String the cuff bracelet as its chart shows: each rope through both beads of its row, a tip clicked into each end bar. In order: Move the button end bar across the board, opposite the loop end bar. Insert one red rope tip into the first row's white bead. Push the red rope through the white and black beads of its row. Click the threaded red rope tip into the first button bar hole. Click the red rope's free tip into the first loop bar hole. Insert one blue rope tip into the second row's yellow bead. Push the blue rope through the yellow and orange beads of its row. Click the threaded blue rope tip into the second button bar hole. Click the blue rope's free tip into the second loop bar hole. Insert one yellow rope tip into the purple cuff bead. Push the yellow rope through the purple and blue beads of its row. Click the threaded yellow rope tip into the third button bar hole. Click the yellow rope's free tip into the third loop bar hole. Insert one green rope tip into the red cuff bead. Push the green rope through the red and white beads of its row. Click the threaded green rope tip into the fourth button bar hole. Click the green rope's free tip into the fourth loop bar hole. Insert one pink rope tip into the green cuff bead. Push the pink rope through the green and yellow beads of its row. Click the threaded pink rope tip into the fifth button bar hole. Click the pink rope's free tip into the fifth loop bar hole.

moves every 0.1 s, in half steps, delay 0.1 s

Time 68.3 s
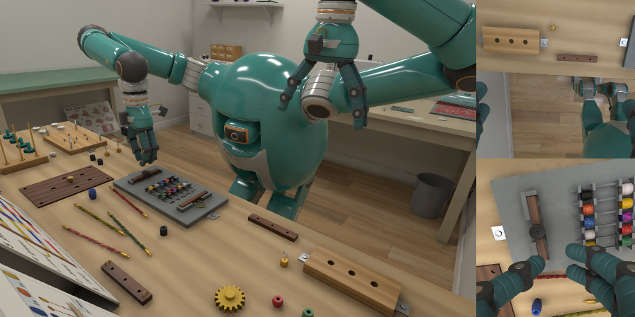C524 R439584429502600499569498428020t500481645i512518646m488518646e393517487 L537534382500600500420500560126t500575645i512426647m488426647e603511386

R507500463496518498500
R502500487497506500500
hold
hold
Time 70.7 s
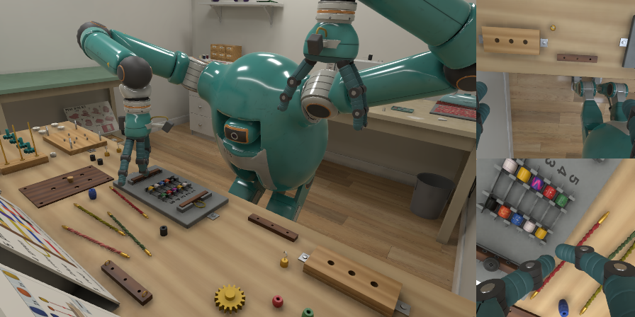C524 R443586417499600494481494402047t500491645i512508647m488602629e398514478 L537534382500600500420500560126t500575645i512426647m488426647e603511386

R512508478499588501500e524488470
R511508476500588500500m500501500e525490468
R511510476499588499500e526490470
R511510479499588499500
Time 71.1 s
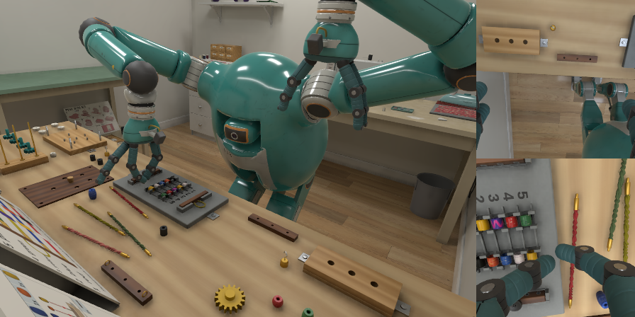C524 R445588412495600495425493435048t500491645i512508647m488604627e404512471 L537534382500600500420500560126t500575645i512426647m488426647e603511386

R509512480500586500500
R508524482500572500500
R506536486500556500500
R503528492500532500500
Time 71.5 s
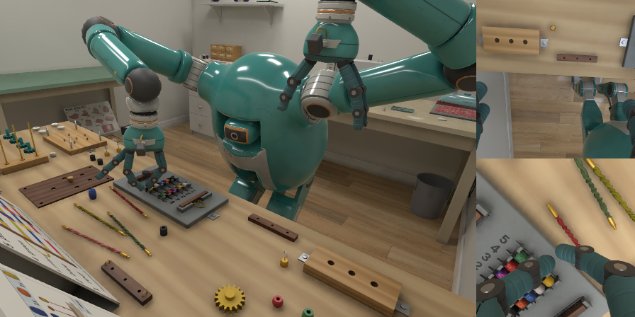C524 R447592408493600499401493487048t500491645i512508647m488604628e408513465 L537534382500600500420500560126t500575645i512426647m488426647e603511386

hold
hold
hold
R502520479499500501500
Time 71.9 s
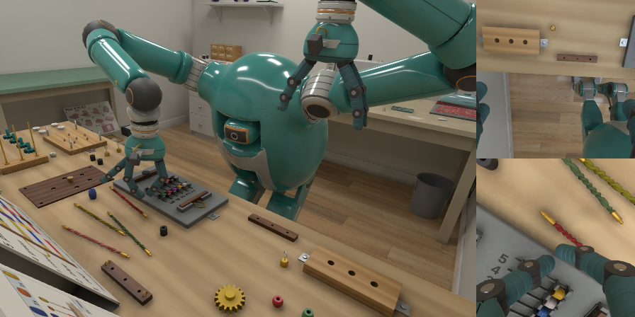C524 R447595407493600500400493496048t500491645i512508647m488604628e408514465 L537534383500600500420500560126t500575645i512426647m488426647e603511386

R503538462e522522465
R502538465
R502526479
R500520492
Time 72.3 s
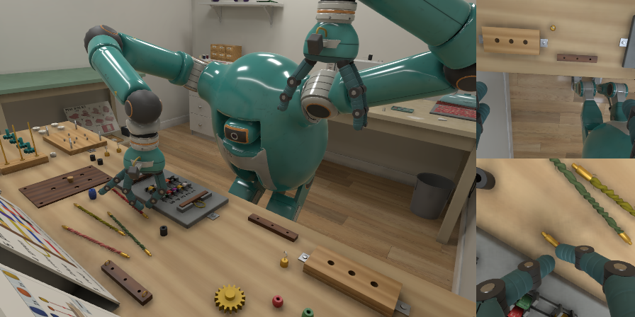C524 R448601401493600499400493496048t500491645i512508647m488604628e412518459 L537534382500600500420500560126t500575645i512426647m488426647e603511386

R499516499
hold
Rt500501500
Rt500502499
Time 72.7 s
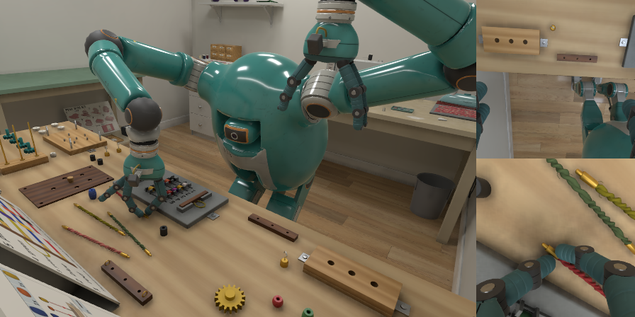C524 R448603400493600499400493496047t500491645i512508647m488604628e412519458 L537534383500600500420500560126t500575645i512426647m488426647e603511386

Rt500504498
Rt500505497
R500502500t500505497
Rt500503497
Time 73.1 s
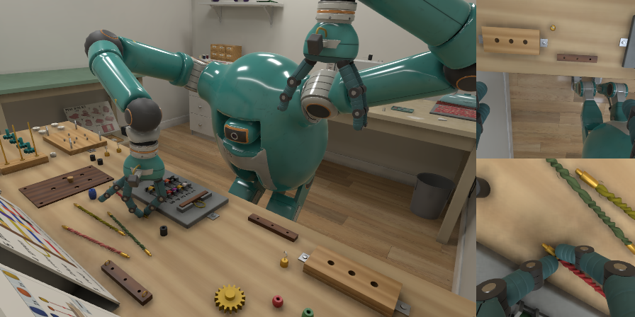C524 R448604400493600499400493496043t500495643i512508646m488604628e411519458 L537534382500600500420500560126t500575645i512426647m488426647e603511386

Rt500501499
Rt500499500
Rt500498501i500500501
hold
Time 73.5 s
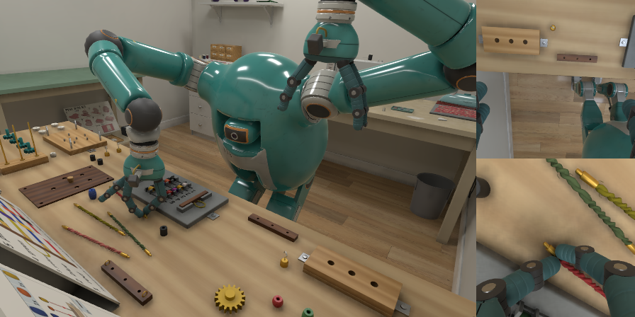C524 R448604400493600499400493496043t500495642i512508646m488604628e412519458 L537534383500600500420500560126t500575645i512426647m488426647e603511386

Ri500501501
Rt500498502
Rt500498502
Rt500502500i500493495
Ri500492494
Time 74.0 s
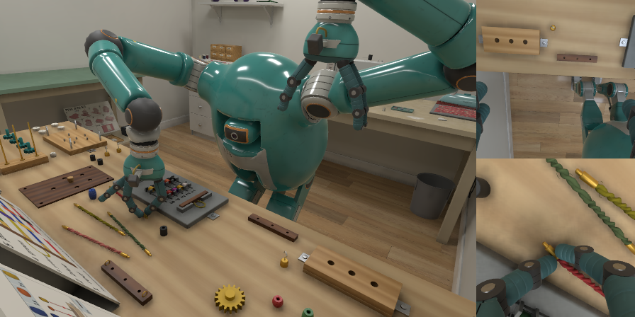C524 R448604400493600499400493496045t500493644i512507646m488604628e412519458 L537534383500600500420500560126t500575645i512426647m488426647e603511386

Rt500507496i500491494
Rt500511493i500491493
Rt500513491i500489492
Rt500514491i500486492
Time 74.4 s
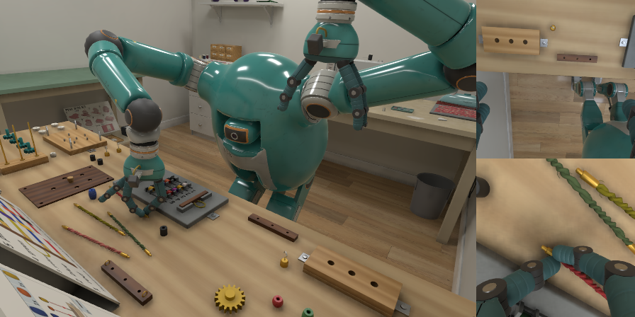C524 R448604400493600499400493496041t500497641i512506643m488604628e412519458 L537534382500600500420500560126t500575645i512426647m488426647e603511386

Rt500515490i500483492
Rt500517489i500484493
Ri500484494
hold
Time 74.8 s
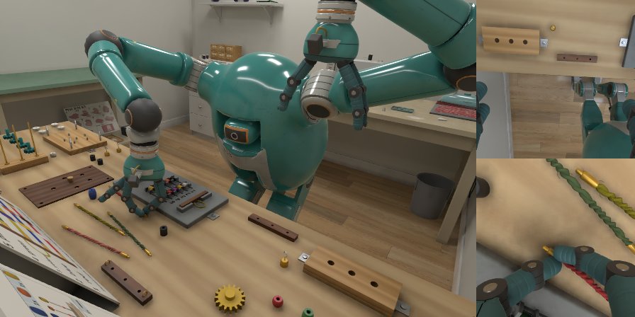C524 R448604400493600499400493496041t500497642i512506644m488604628e412519458 L537534382500600500420500560126t500575645i512426647m488426647e603511386

hold
hold
hold
hold
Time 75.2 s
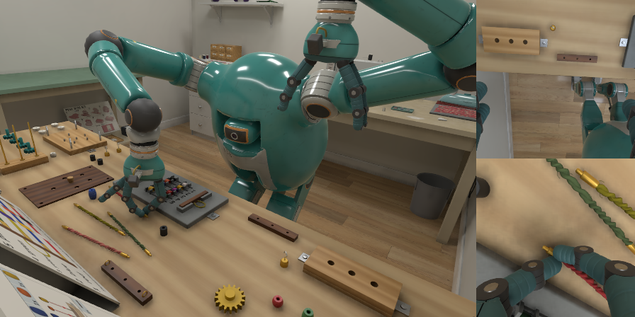C524 R448604400493600499400493496041t500497642i512506644m488604628e412519458 L537534383500600500420500560126t500575645i512426647m488426647e603511386

hold
R500496500
R500490500
R500482500500496500500
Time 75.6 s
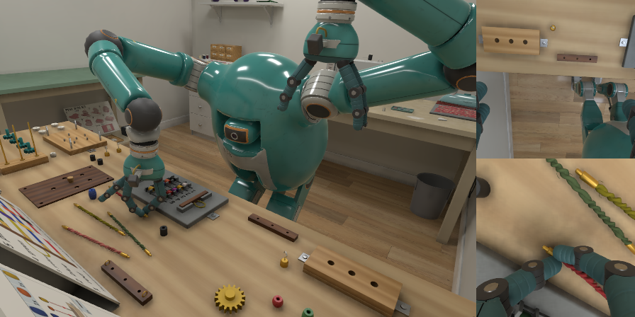C524 R448603400493600499400493496041t500497642i512506644m488604628e411519459 L537534382500600500420500560126t500575645i512426647m488426647e603511386

R500474500500490500500
R499466499500482500500
R497456497500474500500
R499446496500466500500
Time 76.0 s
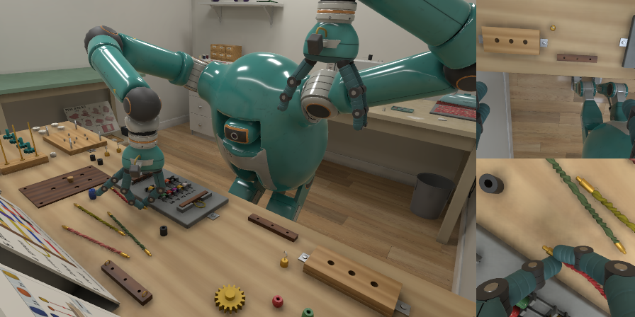C524 R448596400493600498402493484041t500497642i512506644m488604628e411516460 L537534382500600500420500560126t500575645i512426647m488426647e603511386

R499438496501460501500e504472510
R497434494503454500500e502474511
R496430493500448500500e500476514
R496430493500444500500
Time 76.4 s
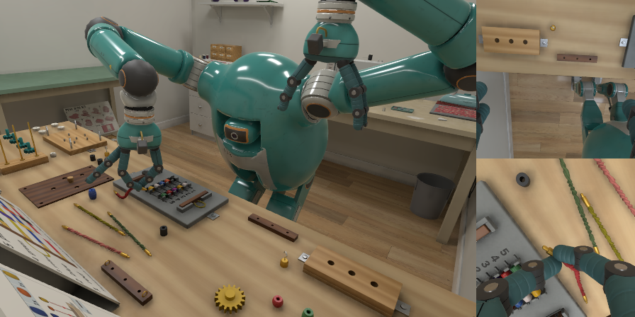C524 R447581399494600496413493451041t500497642i512506644m488604628e411511463 L537534382500600500420500560126t500575645i512426647m488426647e603511386

R496430493501442501500
R497436491501442501500
R497444491500442500500
R497450491501442499500
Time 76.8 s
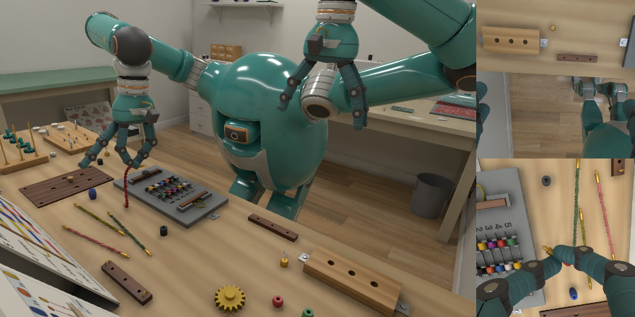C524 R447567397496600493442492419041t500497642i512506644m488604628e411508465 L537534382500600500420500560126t500575645i512426647m488426647e603511386

R497460491503442500500e504492502
R500468492500442500500
R500474492500442500500
R497484491500442500500
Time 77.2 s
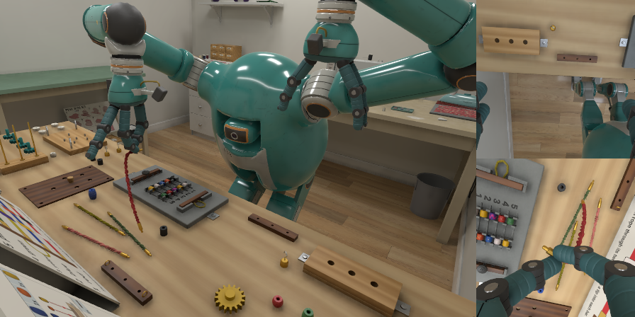C524 R446559395499600493482493402041t500497642i512506644m488604628e411507465 L537534383500600500420500560126t500575645i512426647m488426647e603511386

R497490491500442500500
R500494492500442500500
R500496492501442501500e504506493
R500498492500442503500
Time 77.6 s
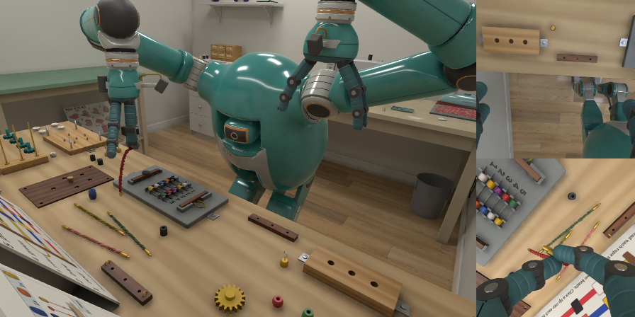C524 R446558393502600493526493404041t500497642i512506644m488604628e411510463 L537534382500600500420500560126t500575645i512426647m488426647e603511386

R500498492500442500500
R500498492500442500500
R499500493500442500500
R500500492500444500500e504506493
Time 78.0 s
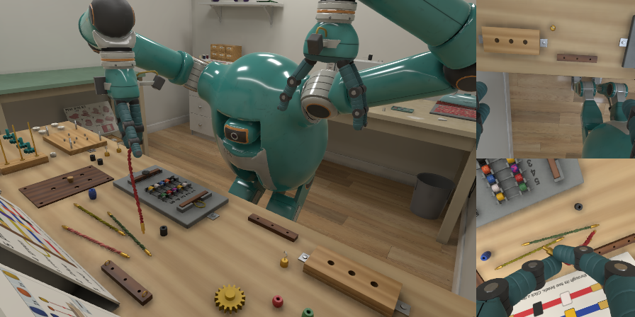C524 R446557392504600494565493424040t500497642i512506644m488604628e412513461 L537534382500600500420500560126t500575645i512426647m488426647e603511386

R499500490500444500500
R500500492501442501500
R500502492501442501500
R500502492500442500500
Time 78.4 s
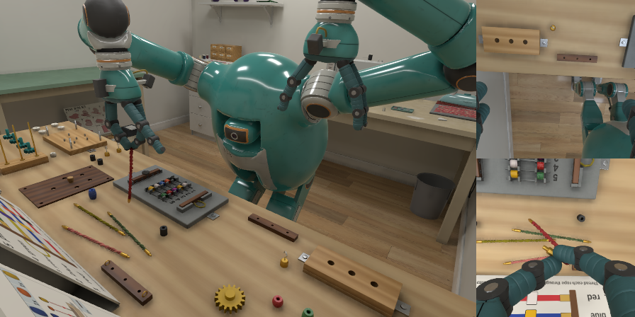C524 R446557390506600497591493459040t500497642i512506644m488604628e413515459 L537534382500600500420500560126t500575645i512426647m488426647e603511386

R502506493500444500500
R503510494500452500500e507506490
R504516499500458500500e503506494
R507524502500464500500
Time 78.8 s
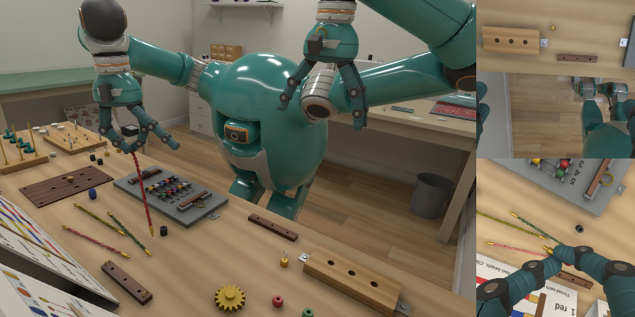C524 R447560389507600499600493495040t500497642i512506644m488604628e415517457 L537534382500600500420500560126t500575645i512426647m488426647e603511386

R511532506500470500500
R517538515500478500500
R521544522500486500500
R525548529
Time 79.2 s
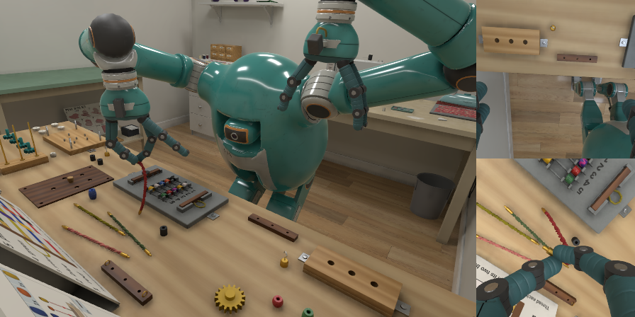C524 R450568392507600501599493513040t500497642i512506644m488604628e412521457 L537534382500600500420500560126t500575645i512426647m488426647e603511386

R527552535500498500500
R533554541e481516512
R537554545499500499500
R538548546497502497500
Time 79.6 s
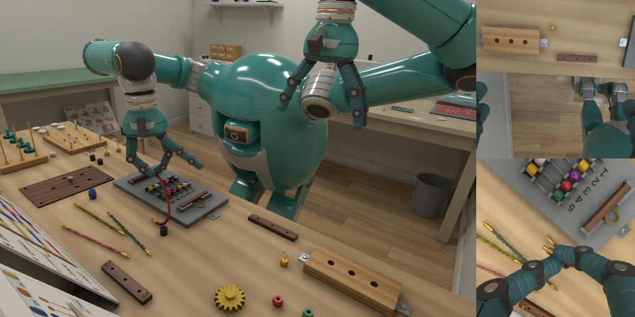C524 R457579400507600500599493514040t500497642i512506644m488604628e408526460 L537534382500600500420500560126t500575645i512426647m488426647e603511386

R540546548
R541544549499500496500
R538540549496500493500
R534536548493502493500e483514516
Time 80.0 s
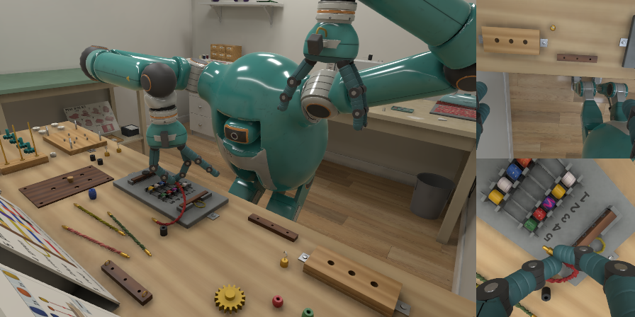C524 R466589411510600498599491513040t500497642i512506644m488604628e404530462 L537534382500600500420500560126t500575645i512426647m488426647e603511386

R530532543492504494500e487506515
R527528538492502494500e484512515 Le499502499
R523524533490502493500
R516520526492502494500
